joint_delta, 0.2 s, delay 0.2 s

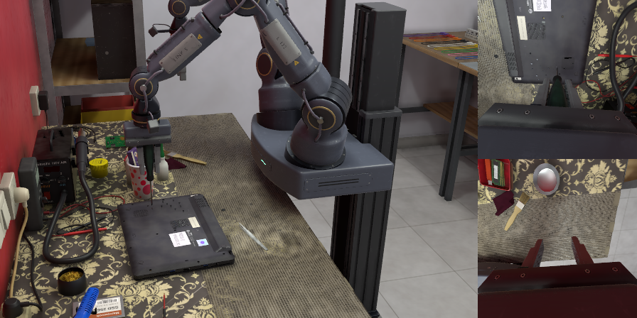R joints 64 4 44 111 -24 61 -10, 341 -379 233, 0 0 -100, 0 -100 0, 50. L joints -31 45 -31 93 1 49 98, 499 138 140, 0 0 -100, 100 1 0, 26. Torso joints 498. Base. Camera 588 1452 747, -22 -89 -41, -97 23 1

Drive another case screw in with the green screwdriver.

L502505501502502493499474 B500500500
